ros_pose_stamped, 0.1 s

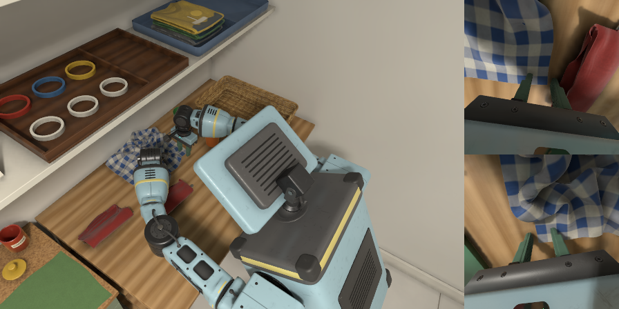R 713 -213 813, 3 1 -100, 100 -1 3, 36. L 657 26 814, 3 1 -100, -100 -1 -3, 36. Base. Camera 54 502 1867, 33 -58 -74, -82 -56 7
right_pose: {position: {x: 0.7131, y: -0.2134, z: 0.8131}, orientation: {x: 0.709, y: 0.705, z: 0.015, w: 0.008}}
right_gripper: {position: 0.0360}
left_pose: {position: {x: 0.6574, y: 0.0256, z: 0.8140}, orientation: {x: -0.710, y: 0.705, z: -0.007, w: 0.011}}
left_gripper: {position: 0.0364}
base: {forward: 0.0000, left: 0.0000, turn_left: 0.000}

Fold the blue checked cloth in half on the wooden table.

right_pose: {position: {x: 0.7131, y: -0.2134, z: 0.8091}, orientation: {x: 0.709, y: 0.705, z: 0.014, w: 0.008}}
left_pose: {position: {x: 0.6574, y: 0.0256, z: 0.8100}, orientation: {x: -0.710, y: 0.705, z: -0.007, w: 0.011}}
base: {forward: 0.0000, left: 0.0001, turn_left: 0.000}
